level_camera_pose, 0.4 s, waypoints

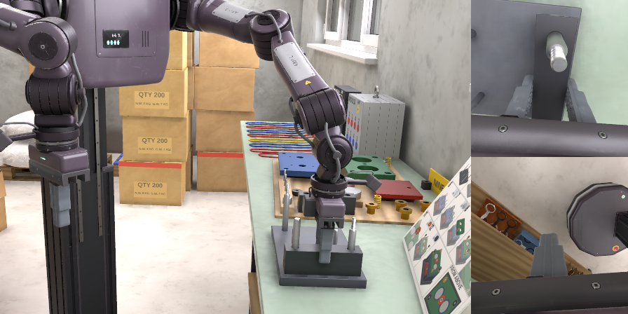R -276 320 776, 0 100 0, -73 0 68, 0. L 187 428 913, 0 100 1, 0 1 -100, 36. Base. Camera 491, 1 26 97, 100 -3 0
R431580444500600500427500568000 L547607478500600501500501400036 B500500500

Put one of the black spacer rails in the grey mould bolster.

R431580444500600500427500569000 L547607478500600501500501400050
